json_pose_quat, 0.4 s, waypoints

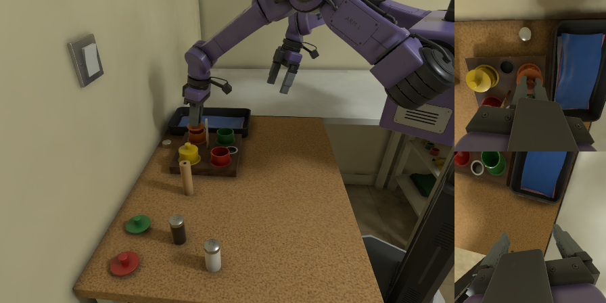R 495 58 163, 17 26 -95, 84 -55 0, 92. L 631 341 100, 17 6 -98, 34 -94 0, 17. Base. Camera 8 932 532, 54 -64 -55, -78 -63 -3
{"right": {"position": [0.495, 0.058, 0.163], "rotation": [0.076, -0.868, -0.471, -0.140], "gripper": 0.092}, "left": {"position": [0.631, 0.341, 0.100], "rotation": [0.015, -0.981, -0.174, -0.088], "gripper": 0.017}, "base": [0.000, 0.000, 0.000]}

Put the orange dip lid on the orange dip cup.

{"right": {"position": [0.494, 0.058, 0.163]}, "left": {"position": [0.631, 0.342, 0.091], "gripper": 0.014}}
